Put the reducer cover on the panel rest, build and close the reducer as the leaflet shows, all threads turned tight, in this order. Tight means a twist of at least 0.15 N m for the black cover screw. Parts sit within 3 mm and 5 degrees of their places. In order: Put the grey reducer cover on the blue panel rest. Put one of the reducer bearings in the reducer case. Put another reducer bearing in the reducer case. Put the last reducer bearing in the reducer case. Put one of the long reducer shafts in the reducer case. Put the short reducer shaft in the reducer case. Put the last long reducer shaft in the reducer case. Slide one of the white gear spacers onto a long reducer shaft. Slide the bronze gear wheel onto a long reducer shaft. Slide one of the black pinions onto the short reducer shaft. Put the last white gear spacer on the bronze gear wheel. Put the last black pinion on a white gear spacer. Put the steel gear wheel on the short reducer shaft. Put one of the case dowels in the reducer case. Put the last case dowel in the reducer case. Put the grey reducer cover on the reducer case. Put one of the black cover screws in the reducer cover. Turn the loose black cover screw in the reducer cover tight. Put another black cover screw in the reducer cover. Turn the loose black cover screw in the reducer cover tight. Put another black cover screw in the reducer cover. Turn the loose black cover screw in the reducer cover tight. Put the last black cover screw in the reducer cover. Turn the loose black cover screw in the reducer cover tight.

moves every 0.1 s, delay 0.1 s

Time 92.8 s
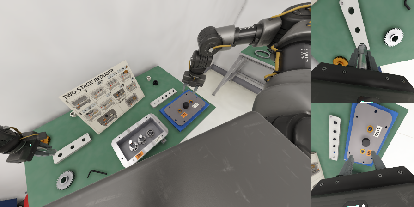C556 R549621355500600500594500465052e604531340 L367636273499600501517501402024e342544222

L544482511500499500500e508486534
L553488514e512489545
L560492515500499499500e520485557
L563494515500499499500e528482564
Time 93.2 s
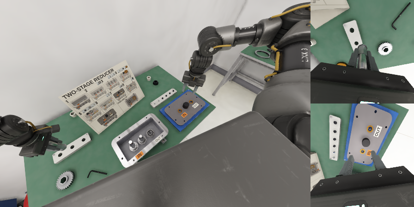C556 R549620355500600500594500465052e604531340 L386629277499600501519501402024e345539235

L564494516500499500500e533483567
L563495515500498500500e539491565
L563494515e545492562
L563495514500499499500e549493557
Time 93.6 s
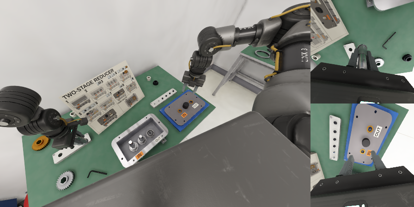C556 R549621355500600500594500465052e604531340 L411628284499600501521501402024e358533262

L563494515500499499500e553493552
L563494515e556494547
L563495515500499500500e558495542
L563495515500498500500e560495536
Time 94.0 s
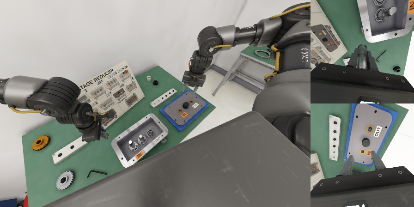C556 R549621355500600500594500465052e604531340 L434626289499600501522501402024e380530285

L563494515e561495530
L562494515500499499500e558497524
L561494515500499499500e558498519
L559495514e557499514
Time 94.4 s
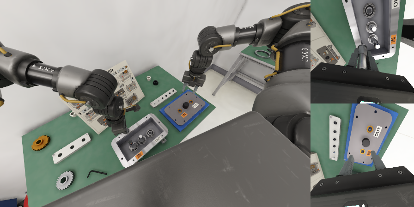C556 R549621355500600500594500465052e604531340 L463624296500600500524500403024e405529298

L555495513500499500500e553499510
L548495511e545499506
L536496509501499500500e535499503
L525497506e522500502
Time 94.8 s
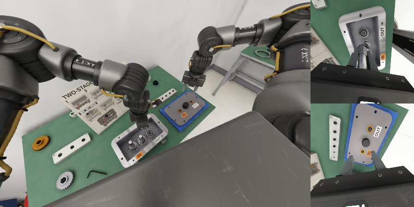C556 R549621355500600500594500465052e604531340 L484622301499600500526500403024e427529302

L515497504e513500501
L507498502e506499500
Le502500500
hold
